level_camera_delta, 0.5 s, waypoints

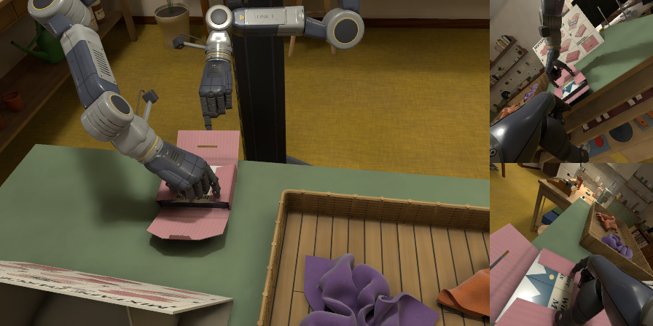R -156 623 566, 1 100 9, 97 1 -25, 54, tips 15 0 124, 15 94 125, 6 43 74, -10 40 66, -21 39 60. L -131 623 797, -2 97 -24, 11 25 96, 56, tips 15 3 124, 15 -92 127, 6 -44 74, -10 -40 66, -21 -39 60. Base. Camera 661, -6 70 71, 100 8 0

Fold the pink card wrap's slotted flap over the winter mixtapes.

R500500500500500500501t501499501i500500500m500500500r500500500l500500500 L495474456497500500502t499500500i499491497m500500500r500500500l500500500
